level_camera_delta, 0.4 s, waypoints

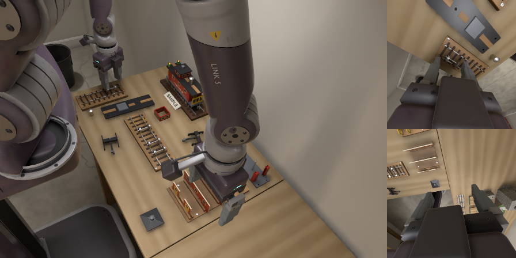R 84 506 279, 0 100 0, 53 0 -85, 94. L -225 698 827, 0 100 -1, -55 0 -84, 53. Base. Camera 1563, 7 75 66, 100 -10 0

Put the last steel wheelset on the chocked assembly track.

R500500500 L495504499500545500500 B500500500
